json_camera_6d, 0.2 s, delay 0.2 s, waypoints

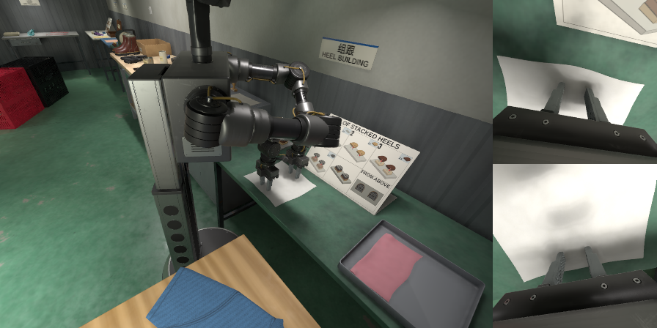R 90 100 1076, -2 81 59, 55 50 -67, 38. L 238 48 1153, -3 81 59, 54 51 -67, 38. Base. Camera 723, 3 -81 -59
{"right": {"position": [0.090, 0.100, 1.076], "rotation": [0.837, -0.305, 0.454, 0.547, 0.500, -0.672], "gripper": 0.038}, "left": {"position": [0.238, 0.048, 1.153], "rotation": [0.841, -0.300, 0.450, 0.541, 0.506, -0.672], "gripper": 0.038}, "base": [0.000, 0.000, 0.000]}

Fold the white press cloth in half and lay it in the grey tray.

{"right": {"position": [0.090, 0.102, 1.076], "rotation": [0.832, -0.305, 0.462, 0.554, 0.495, -0.670], "gripper": 0.028}, "left": {"position": [0.238, 0.050, 1.155], "rotation": [0.835, -0.303, 0.460, 0.550, 0.502, -0.668], "gripper": 0.028}, "base": [0.000, 0.000, 0.000]}
